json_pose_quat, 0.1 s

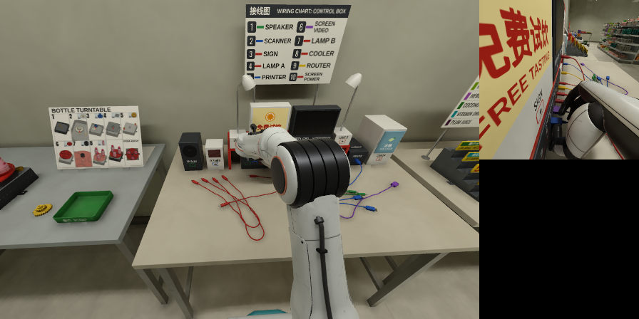R 748 -71 41, 52 -11 -85, -16 -99 2, 12, tips 24 43 155, 25 90 157, 9 62 101, -14 58 90, -31 56 80. Base. Head -3 37. Camera 29 152 622, 80 -4 -60, -5 -100 0
{"arm": {"position": [0.748, -0.071, 0.041], "rotation": [0.034, 0.958, -0.076, 0.274], "gripper": 0.012, "thumb": [0.024, 0.043, 0.155], "index": [0.025, 0.090, 0.157], "middle": [0.009, 0.062, 0.101], "ring": [-0.014, 0.058, 0.090], "little": [-0.031, 0.056, 0.080]}, "base": [0.000, 0.000, 0.000], "head": [-0.051, 0.644]}

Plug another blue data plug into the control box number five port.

{"arm": {"position": [0.744, -0.072, 0.046], "gripper": 0.017, "thumb": [0.024, 0.038, 0.155], "index": [0.023, 0.096, 0.157], "middle": [0.009, 0.062, 0.104], "ring": [-0.014, 0.058, 0.093], "little": [-0.030, 0.056, 0.081]}}
